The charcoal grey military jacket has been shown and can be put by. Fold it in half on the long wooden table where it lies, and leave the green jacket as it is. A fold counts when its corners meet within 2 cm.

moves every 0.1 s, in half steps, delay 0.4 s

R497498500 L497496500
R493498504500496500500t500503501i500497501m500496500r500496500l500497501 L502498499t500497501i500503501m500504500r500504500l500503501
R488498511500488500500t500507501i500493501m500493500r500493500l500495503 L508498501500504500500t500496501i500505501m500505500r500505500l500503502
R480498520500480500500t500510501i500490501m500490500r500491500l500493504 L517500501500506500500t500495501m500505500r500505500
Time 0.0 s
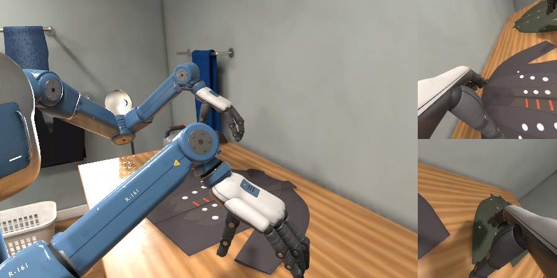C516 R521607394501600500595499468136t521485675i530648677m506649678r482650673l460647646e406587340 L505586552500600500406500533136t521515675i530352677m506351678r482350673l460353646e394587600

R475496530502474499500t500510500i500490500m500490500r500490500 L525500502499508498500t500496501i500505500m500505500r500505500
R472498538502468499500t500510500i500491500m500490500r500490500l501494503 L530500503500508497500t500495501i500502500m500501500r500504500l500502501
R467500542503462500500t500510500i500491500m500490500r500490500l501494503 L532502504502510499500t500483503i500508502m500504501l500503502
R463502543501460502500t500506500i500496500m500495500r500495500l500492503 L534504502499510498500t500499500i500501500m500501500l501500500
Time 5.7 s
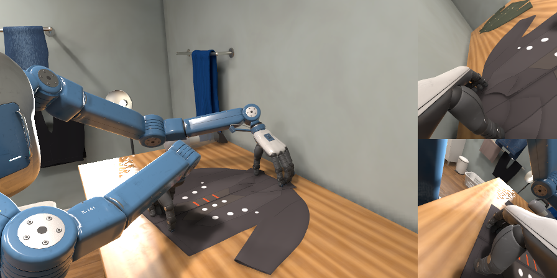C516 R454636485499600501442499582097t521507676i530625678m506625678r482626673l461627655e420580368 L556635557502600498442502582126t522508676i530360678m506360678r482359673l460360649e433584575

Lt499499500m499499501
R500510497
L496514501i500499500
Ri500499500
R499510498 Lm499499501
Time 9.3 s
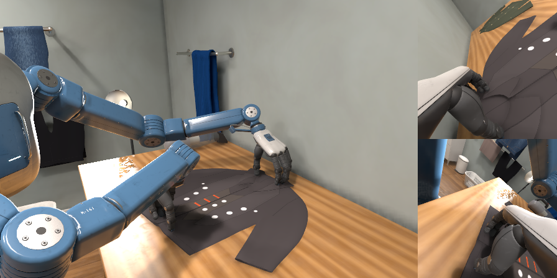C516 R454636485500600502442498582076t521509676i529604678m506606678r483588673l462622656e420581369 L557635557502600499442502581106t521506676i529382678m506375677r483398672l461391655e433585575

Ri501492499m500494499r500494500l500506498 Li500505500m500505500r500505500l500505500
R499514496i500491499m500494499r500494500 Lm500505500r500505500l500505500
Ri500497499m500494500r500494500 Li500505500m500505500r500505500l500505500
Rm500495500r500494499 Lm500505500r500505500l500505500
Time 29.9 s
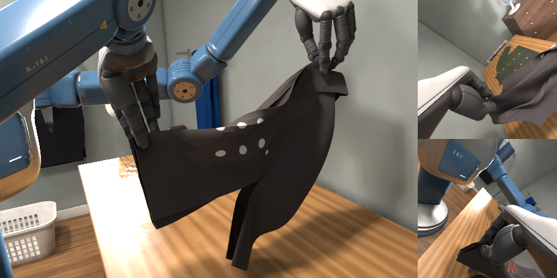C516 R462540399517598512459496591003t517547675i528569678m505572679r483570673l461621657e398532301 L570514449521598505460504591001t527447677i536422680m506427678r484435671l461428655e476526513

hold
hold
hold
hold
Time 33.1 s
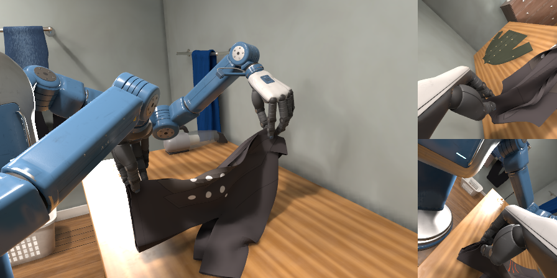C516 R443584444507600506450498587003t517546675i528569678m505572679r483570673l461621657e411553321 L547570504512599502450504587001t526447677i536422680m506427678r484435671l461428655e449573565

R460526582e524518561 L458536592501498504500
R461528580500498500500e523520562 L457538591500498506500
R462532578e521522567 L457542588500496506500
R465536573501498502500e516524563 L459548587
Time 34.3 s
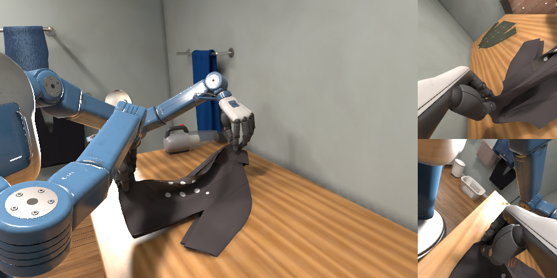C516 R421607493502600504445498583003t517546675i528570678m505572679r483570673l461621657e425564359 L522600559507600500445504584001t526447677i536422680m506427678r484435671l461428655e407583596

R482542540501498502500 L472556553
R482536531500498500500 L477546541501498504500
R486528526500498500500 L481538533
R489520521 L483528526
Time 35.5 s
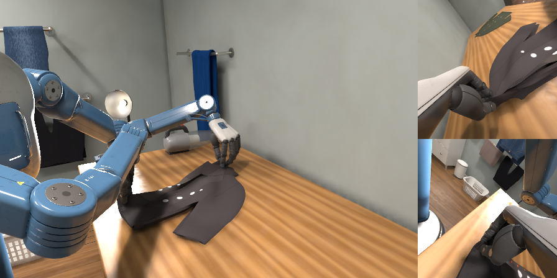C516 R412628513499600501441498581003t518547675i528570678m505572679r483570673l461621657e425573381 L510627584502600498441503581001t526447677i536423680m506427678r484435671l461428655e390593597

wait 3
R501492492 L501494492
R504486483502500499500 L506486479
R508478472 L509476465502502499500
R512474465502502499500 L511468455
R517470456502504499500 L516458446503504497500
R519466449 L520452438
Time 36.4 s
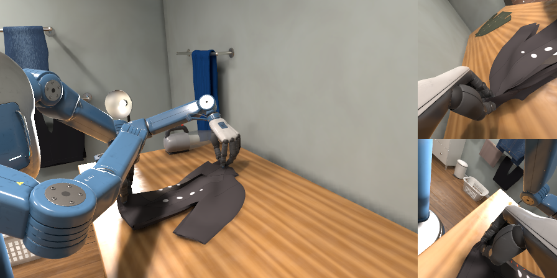C516 R412627512499600502441498581003t518547675i528570678m505572679r483570673l461621657e425573381 L511626583501600498441502581001t526447677i536423680m506427678r484435671l461428655e390593597

R521460442502502499500 L525442428502504496500
R523456438502504499500 L525438422
R526454435500504497500 L525436419500504497500
R524454434500504497500e498470443 L527436418499504496500
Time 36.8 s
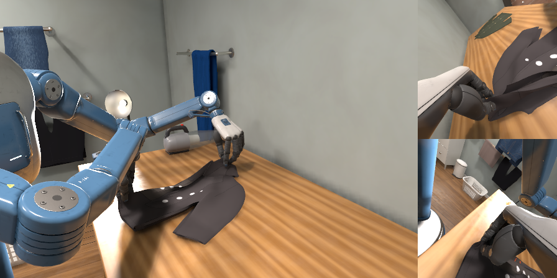C516 R416622504500600503443498582003t518547675i528570678m505572679r483570673l461621657e425571373 L514620574502600500443501582001t526447677i536423680m506427678r484435671l461428655e394591597

R524454436e497470444 L527436418499504496500
R524452436502504499500 L528436420499502496500
R524452436502504499500 L529434421500502494500
R524454434500504497500 L531434420500504494500
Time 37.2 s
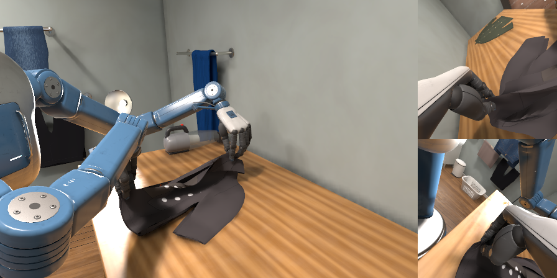C516 R422613491503600505444497583003t518546675i528570678m505572679r483570673l461621657e424567360 L520608558504600502445501583001t526447677i536423680m506427678r484435671l461428655e403587596

R524452434 L532432421498504494500
R526450435500504497500 L532432424498504494500
R524448436 L531432426499504496500
R523446438500504497500 L529428424499504496500
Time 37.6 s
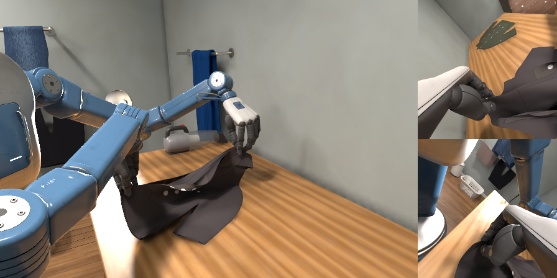C516 R427603478504600507447496585003t517546675i528570678m505572679r483570673l461621657e422562347 L527596541506600503446501584001t526447677i536423680m506427678r484435671l461428655e414582593

R521446439e487466458 L528426425500504494500
R522446441500504497500 L528426425500504494500
R524444439500504497500 L528428425500502494500
R523446438500504497500 L528430425499502496500
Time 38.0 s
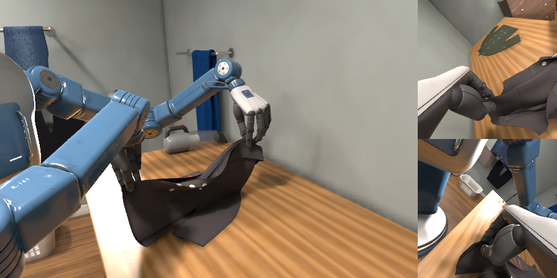C516 R433593465506599508448496586003t517546675i528570678m505572679r483570673l461621657e418557335 L534583526508600503449501586001t526447677i536423680m506427678r484435671l461428655e428578586

R524444439 L526428427500504494500m501512494
R522444441502504499500 L526428427500504494500
R521446439500504497500 L526428427500504494500
R523446438500504497500 L526428427499504496500
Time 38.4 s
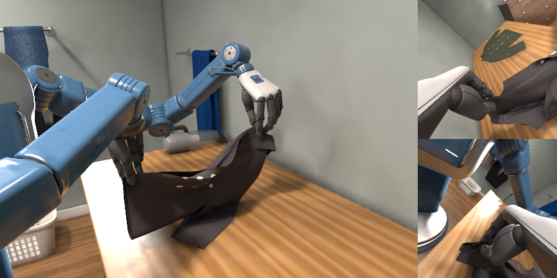C516 R439582452509599509450497587003t517546675i528570678m505572679r483570673l461621657e415550325 L541568510510599504451502587001t526447677i536423680m506427678r484435671l461428655e442572575

R523444438500504497500e483470472 L526428427500504494500
R522444441e483468472 L525428425500504494500
R521444439500504497500 L525428425500504494500
R521446439500504497500 L525428425500504494500
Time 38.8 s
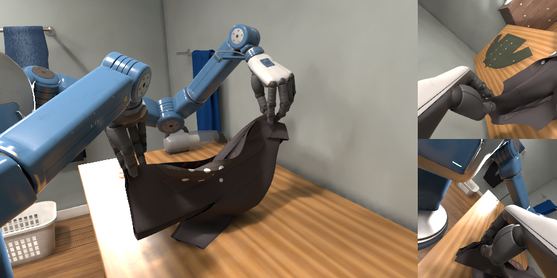C516 R444571439511599510452496588003t517546675i528570678m505572679r483570673l461621657e410546317 L548555495513599504453502588000t526447677i536423680m506427678r484435671l461428655e454565562

R523446438500504497500 L525428425
R524444439500504497500 L523428426500502494500
R524444439500504497500 L525428428500504494500
R521446439500504497500e488470484 L525430428500504494500
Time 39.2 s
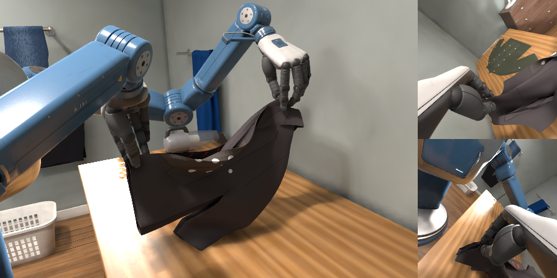C516 R450560426513599511455496589003t517546675i528570678m505572679r483570673l461621657e406540310 L554540479515599504456503590000t526447677i536423680m506427678r484435671l461428655e465555547

R519450443 L522434431500504494500
R516454449500502497500 L518440436
R514458458500502497500 L516444449500502494500
R509466465 L511456458500502494500
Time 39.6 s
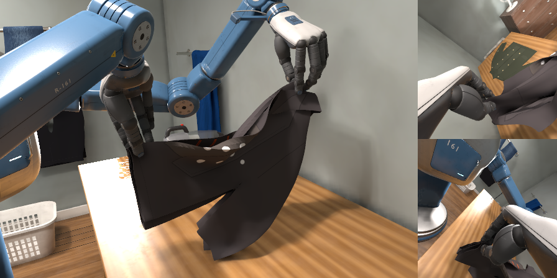C516 R456548414515598512457495590003t517547675i528569678m505572679r483570673l461621657e402535305 L561527464517598505458503591000t526447677i536423680m506427678r484435671l461428655e472543532

R507474475499502498500 L508466469
R505480482499502498500 L504474478
R501488489499502498500 L501484489
hold
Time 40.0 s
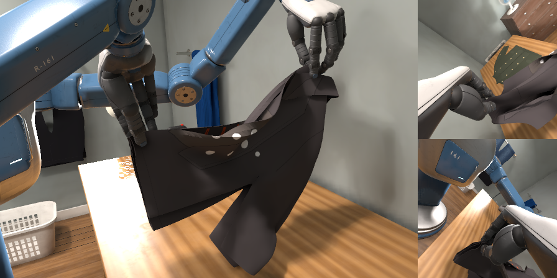C516 R460540404516598513458495590003t517547675i528569678m505572679r483570673l461621657e399531302 L566515452518598506459502591000t526447677i536423680m506427678r484435671l461428655e476530518

L497496500
hold
R497498500
hold
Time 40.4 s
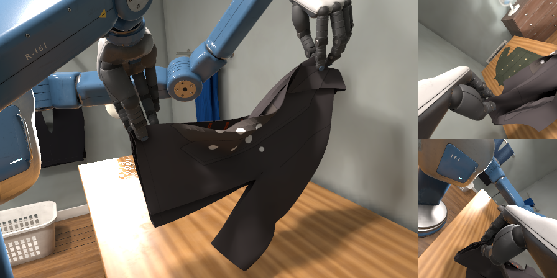C516 R461537400517598513458496591003t517547675i528569678m505572679r483570673l461621657e398529301 L567512448520598505460503591000t526447677i536423680m506427678r484435671l461428655e476525513

hold
hold
hold
hold
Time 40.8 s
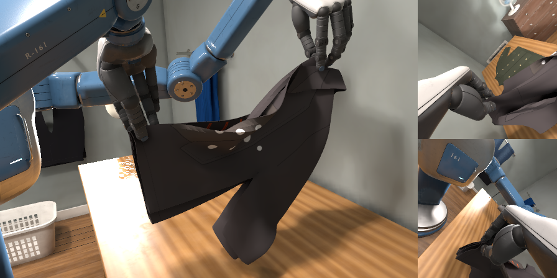C516 R461537400517598512458496591003t517547675i528569678m505572679r483570673l461621657e398529301 L567512448520598505460503591000t526447677i536423680m506427678r484435671l461428655e476525514

hold
hold
hold
hold
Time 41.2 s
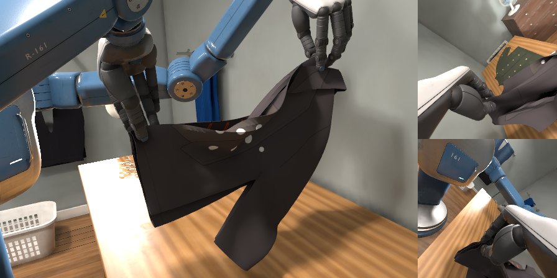C516 R461537400517598512458496591003t517547675i528569678m505572679r483570673l461621657e398529301 L567512448520598505460504591000t526447677i536423680m506427678r484435671l461428655e476525514

hold
hold
hold
hold
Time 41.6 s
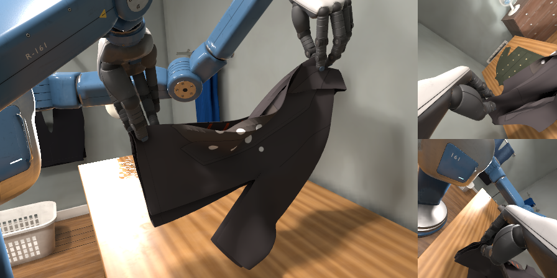C516 R461537400517598512458496591003t517547675i528569678m505572679r483570673l461621657e398529301 L567512448520598505460504591000t526447677i536423680m506427678r484435671l461428655e476525514

hold
hold
hold
hold
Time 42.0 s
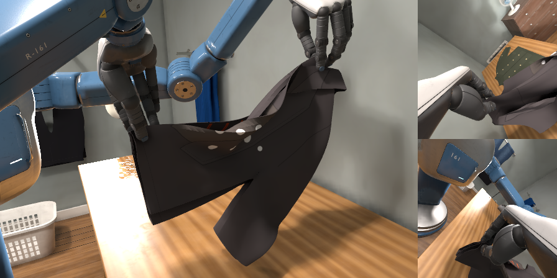C516 R461537400517598512458496591003t517547675i528569678m505572679r483570673l461621657e398529301 L567512448520598505460504591000t526447677i536423680m506427678r484435671l461428655e476525514

hold
hold
hold
hold
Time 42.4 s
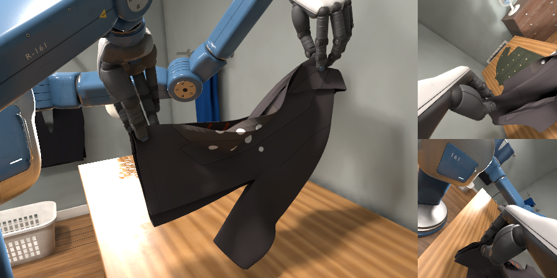C516 R461537400517598512458496591003t517547675i528569678m505572679r483570673l461621657e398529301 L567512448520598505460504591000t526447677i536423680m506427678r484435671l461428655e476525514

hold
hold
hold
hold
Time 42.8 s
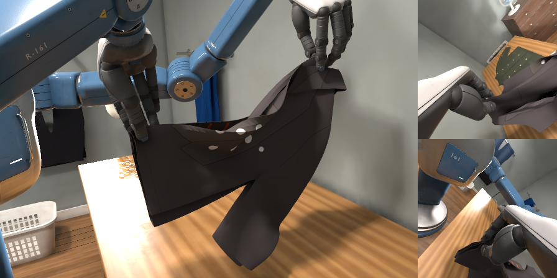C516 R461537400517598512458496591003t517547675i528569678m505572679r483570673l461621657e398529301 L567512448520598505460504591000t526447677i536423680m506427678r484435671l461428655e476525514

hold
hold
hold
hold
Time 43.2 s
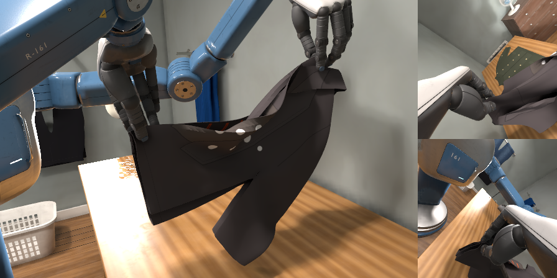C516 R461537400517598512458496591003t517547675i528569678m505572679r483570673l461621657e398529301 L567512448520598505460504591000t526447677i536423680m506427678r484435671l461428655e476525514

hold
hold
hold
hold
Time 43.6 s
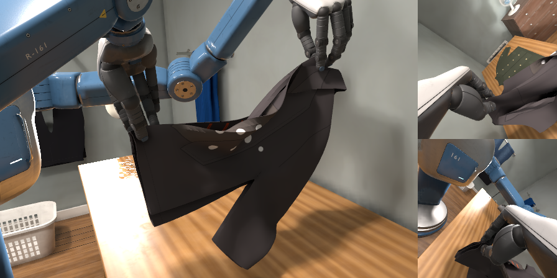C516 R461537400517598512458496591003t517547675i528569678m505572679r483570673l461621657e398529301 L567512448520598505460504591000t526447677i536423680m506427678r484435671l461428655e476525514

hold
hold
hold
hold
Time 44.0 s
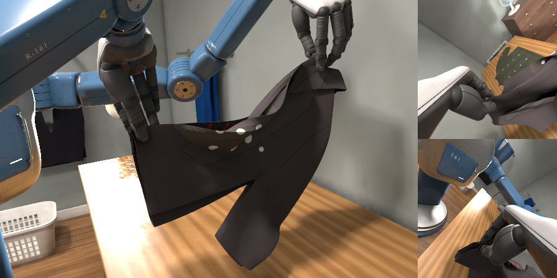C516 R461537400517598512458496591003t517547675i528569678m505572679r483570673l461621657e398529301 L567512448520598505460504591000t526447677i536423680m506427678r484435671l461428655e476525514

hold
hold
R491498511 L491496511
R486500523 L486500526
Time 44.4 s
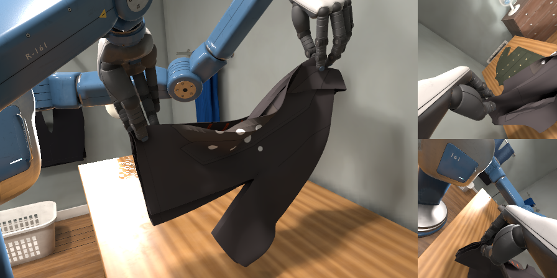C516 R461537400517598512458496591003t517547675i528569678m505572679r483570673l461621657e398529301 L567512448520598505460504591000t526447677i536423680m506427678r484435671l461428655e476525514

R479504540 L482504543
R476506548 L478508554
R471512558500500500500 L473512566
R467516566500498500500 L469520574500500503500
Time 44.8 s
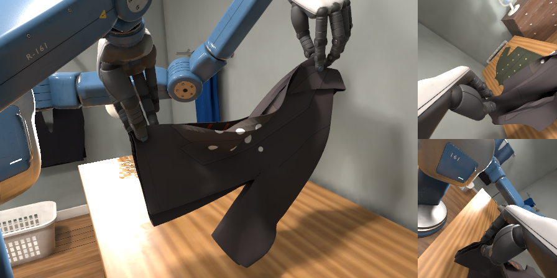C516 R461537402517598512458496591003t517547675i528569678m505572679r483570673l461621657e398529301 L567512449520598505460503591000t526447677i536423680m506427678r484435671l461428655e476526514

R464524574498498501500e525508526 L466530583498498504500
R462528578500498503500e525510529 L464536590e481546570
R461532580501498502500e525518529 L464542595500498506500
R459532578501498502500e527516534 L464538593500498506500
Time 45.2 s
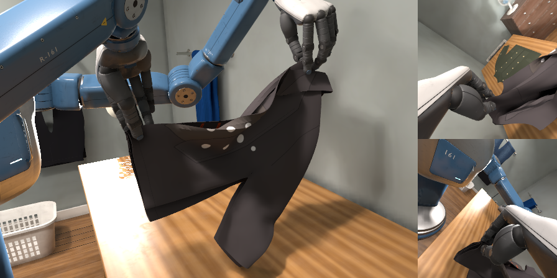C516 R456540412517598512458496591003t517547675i528569678m505572679r483570673l461621657e401530304 L562515461521598505460504591000t526447677i536423680m506427678r484435671l461428655e475532523

R460542572500498503500e526524533 L463550588501498507500
R466540570501498502500e527522537 L466552586500498506500
R467546566501496502500e525526534 L466560583500498506500
R467548563501496502500 L468562581501496507500
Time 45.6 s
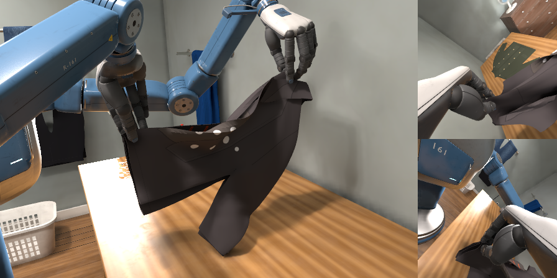C516 R449546429515598511457497590003t517547675i528569678m505572679r483570673l461621657e407530310 L555523480520598504458505591000t526447677i536423680m505427678r484435671l461428655e470542540

R468552560500496503500 L465566578501496507500
R469552559500496503500 L465566576498496507500
R471554558 L465570576
R469554556500498503500 L467570574500498506500
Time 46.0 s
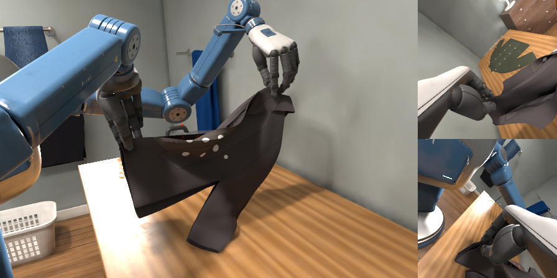C516 R442556444513599510455497589003t517547675i528570678m505572679r483570673l461621657e412534318 L549536497518598504456504590000t526447677i536423680m506427678r484435671l461428655e462554556

R469554556500496503500 L465570573501496507500
R472554556498496501500 L465570573498496507500
R471554558498496501500e520528547 L464570574498496507500
R469554559500496503500e518526548 L464568577500496506500e436532545
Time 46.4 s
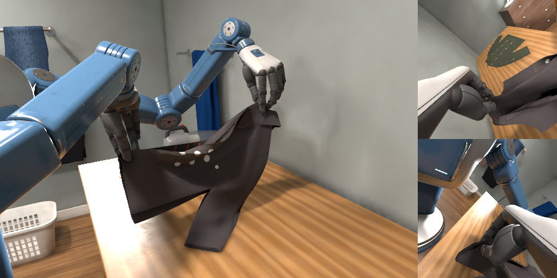C516 R436568457510599509453497588003t517547675i528570678m505572679r483570673l461621657e417539326 L542551513515599503454504588000t526447677i536423680m505427678r484435671l461428655e450563570

R471552558 L462566575500496506500
R471552558501498502500 L462570575500496506500
R472554559498496501500 L462568575500496506500
R472554559498496501500 L462568575501498507500
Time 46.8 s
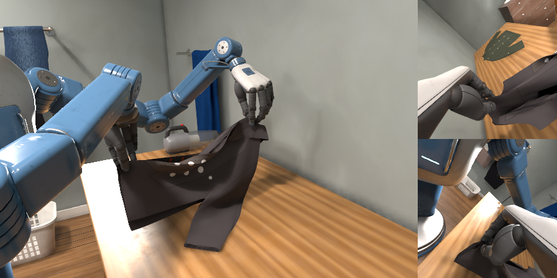C516 R430580469507599507450498587003t517547675i528570678m505572679r483570673l461621657e422545336 L535566529512599502451504587000t526447677i536423680m506427678r484435671l461428655e436571583

R472554559500496503500 L464568574501498507500
R471554558500496503500 L463570573500496506500
R471554558e509526559 L463570573500496506500
R471554558500498500500 L463570573e453536504
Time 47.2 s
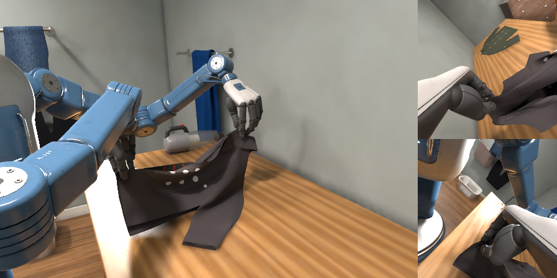C516 R425592482505600506448498585003t517547675i528570678m505572679r483570673l461621657e425551347 L528581544510600501448504585000t526447677i536423680m506427678r484435671l461428655e421577592

R472554556498496501500 L463568573502498506500
R472554559500496503500 L463570570501496507500
R472554559500496503500 L464568571501496507500
R472554556 L463570570500496506500
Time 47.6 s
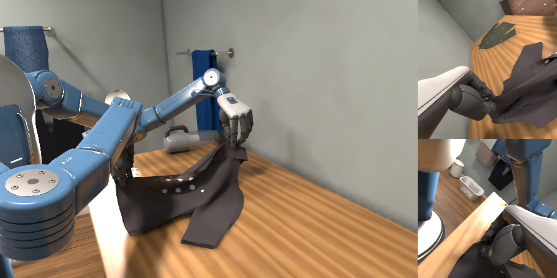C516 R419604494503600505446498584003t517547675i528570678m505572679r483570673l461621657e428557359 L521597560507600500446504584000t526447677i536423680m505427678r484435671l461428655e408584596

R475548551500498500500 L465562563
R477542544500498500500e488542550 L468556555501498504500
R481536536500498500500e481554546 L474544546
R482530529500498500500e482548537 L479536537501498504500
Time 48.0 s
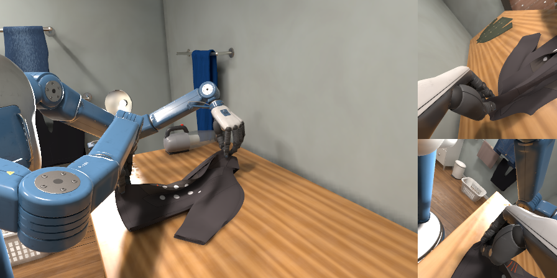C516 R413616506500600503443498582003t518547675i528570678m505572679r483570673l461621657e428563372 L514612575504600499443503582000t526447677i536423680m506427678r484435671l461428655e397591597

R489522521 L484524527
R490514516 L487518519
L492510509
R497500503
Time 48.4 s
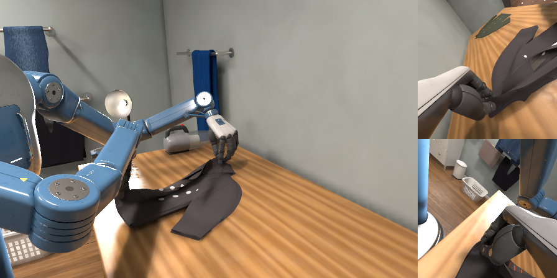C516 R409625515499600502442498581003t518547675i528570678m505572679r483570673l461621657e426571383 L508624586503600498442503581000t526447677i536423680m505427678r484435671l461428655e390596596

hold
hold
hold
hold
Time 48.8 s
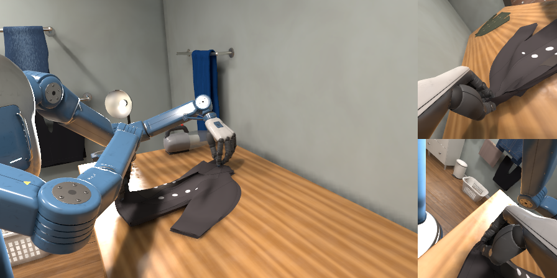C516 R408628518499600501442498581003t518547675i528570678m505572679r483570673l461621657e425575387 L506627590502600498441503581001t526447677i536423680m505427678r484435671l461428655e388597596

L497496500
hold
hold
L497498500500500500500
Rl501503499
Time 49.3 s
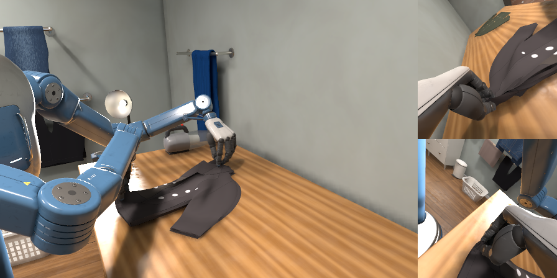C516 R408628518499600502442498581003t518547675i528570678m505572679r483570673l461621657e425575387 L506627590502600498441503581001t526447677i536423680m505427678r484435671l461428655e388596596

Rt507529490i500485494m501492495r499504500l500503499 L497500500t500467486i492523491m501507495r499496500l500496500
Rt505510497i502505500m501510499r498519503l502489501 Lt497490495i494504497m500492499r499485501l498486501
Rt504490501i502525501m501525499r497531503l502485500 Lt496516500i495483498m500478500r499471503l499475501
Rt503483501i502529499m501520499r498529501l502487498 L499498498t496524501i498484498m500473501r500468502l501474500
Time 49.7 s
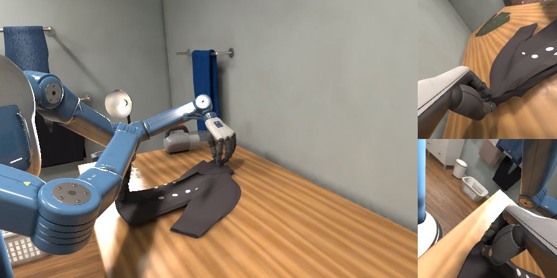C516 R408628518499600502442498581003t518547675i528570678m505572679r483570673l461621657e425575387 L506627590502600497441503581001t526447677i536423680m505427678r484435671l461428655e388596596

Rt501480502i501525498m500517499r500513497l499498497 Lt497524501i498477498m501476501r500480500
Rt500491501i500511499m500510500r502504497l498505498 Lt499511500i498482498m501484500r500491499l501492499
Ri500502500m500506500l499502499 Lt500502499i499492499m500494499
Lt501498500i500502500m500502500
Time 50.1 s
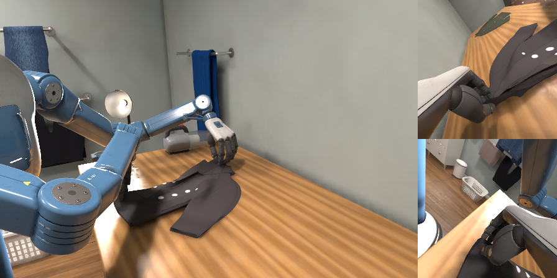C516 R408628518499600502442498581023t521544675i530586679m506589678r480594676l462606659e425575387 L506627590502600497441503581020t522454676i531413679m505412677r482412673l459407656e388597596

Lm500505500
L497498500
R497496500 L496498501
R496494501 L496496501
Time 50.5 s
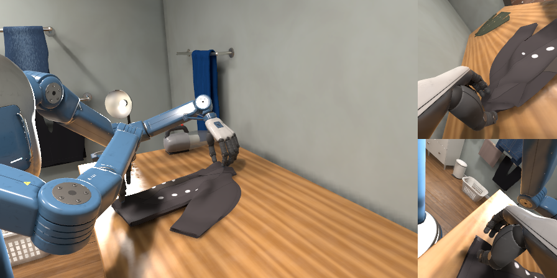C516 R408628518499600502442498581051t521530677i530603678m506602678r482603672l461606655e425575387 L506627590502600498441503581056t521470676i529394677m506393677r482397673l461395655e388596596

R494494502 L494492502
R494492502 L494490502
R494486505 L494484505
R492476507 L492476507501500502500
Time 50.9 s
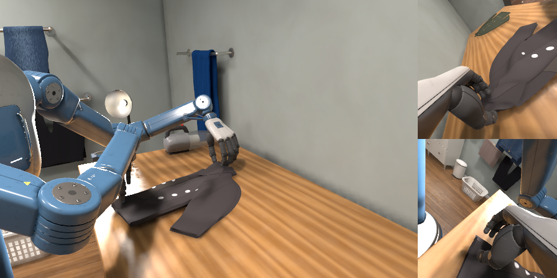C516 R408628518499600502442498581051t521530677i530603678m506602678r482603672l461606655e425575387 L506627590502600498441503581051t521470677i529397677m506398678r482397673l461395655e388596596

R489462509 L489460509
R489446512 L488444511
R488430513500498500500 L486430512
R488418513 L488418513
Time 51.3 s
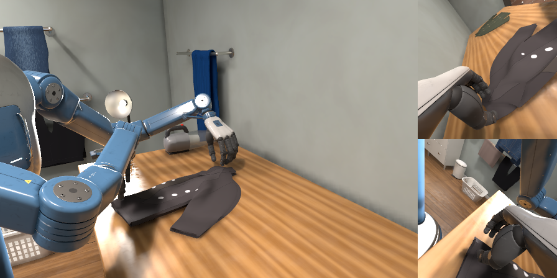C516 R407626520499600502442498581051t521530677i530603678m506602678r482603672l461606655e425574387 L505625591502600498441503581050t521469677i529397677m506398678r482397673l461395655e387596597

R486416512e515452524 L489414512
R489418509e523426517 L491416508
R492430507e525410510 L492428507
R495446504e521412506 L493446504
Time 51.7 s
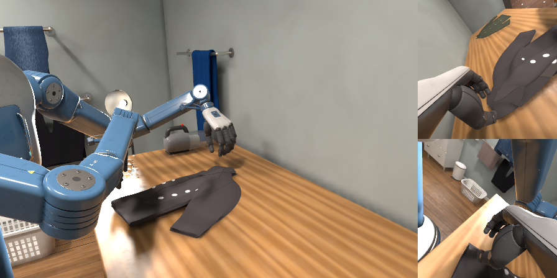C516 R405614522499600502441498581051t521530677i530603678m506602678r482603672l461606655e427570391 L503614594501600498441502581050t521469677i529397677m506398678r482397673l461395655e388592599

R496468501e511444504 L496466501
R497486500e504478505 L497484500
hold
hold
